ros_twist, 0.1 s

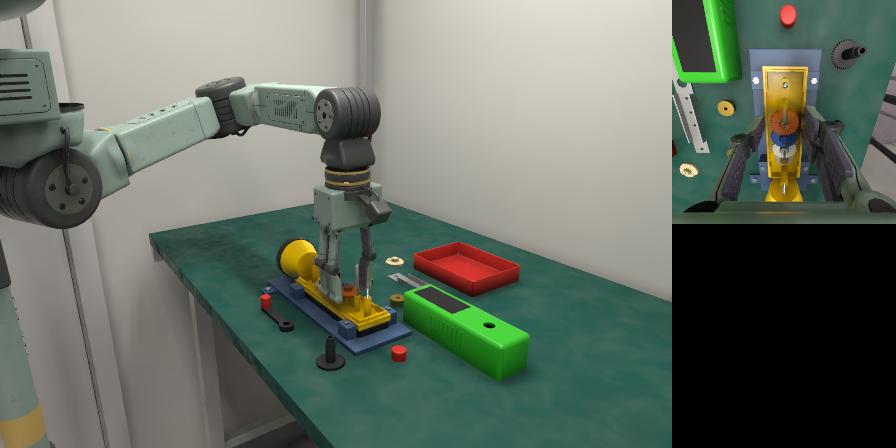R 501 -316 63, 0 0 -100, -95 30 0, 48. Base. Camera -29 -739 376, 73 61 -31, 64 -77 -2

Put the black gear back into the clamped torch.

twist: {linear: {x: 0.002, y: 0.001, z: 0.063}, angular: {x: 0.00, y: 0.00, z: 0.00}}
gripper: {position: 0.048}
cmd_vel: {linear: {x: 0.000, y: 0.000}, angular: {z: 0.00}}
